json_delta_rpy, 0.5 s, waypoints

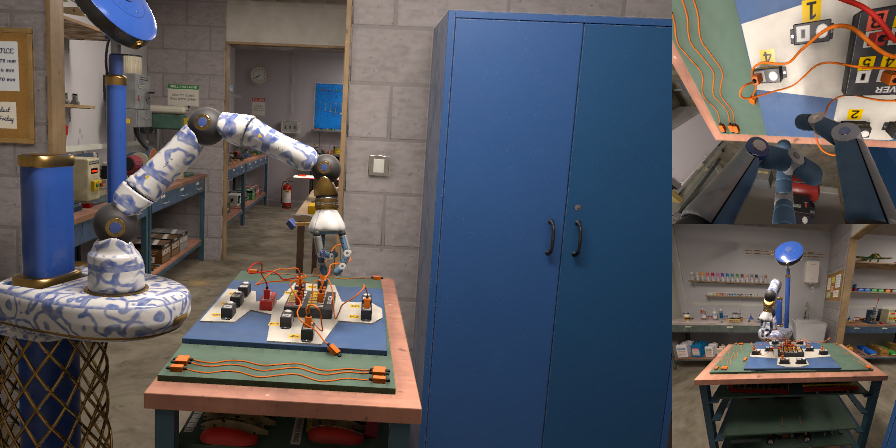R 583 143 191, 12 -15 -98, 31 94 -11, 34, tips 0 29 102, 20 12 147, -20 11 147. Base. Camera 1150 -1338 555, -34 93 -15, 93 35 4

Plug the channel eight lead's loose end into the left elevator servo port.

{"arm": {"position": {"x": 38.6, "y": -59.0, "z": -17.4}, "rotation": {"roll": -1.9, "pitch": 5.0, "yaw": 39.2}, "index": {"index_x": -0.1, "index_y": 0.0, "index_z": 0.0}, "middle": {"middle_x": 0.5, "middle_y": 0.1, "middle_z": -0.5}}, "base": {"forward": -0.1, "left": 0.0, "turn_left": 0.0}}
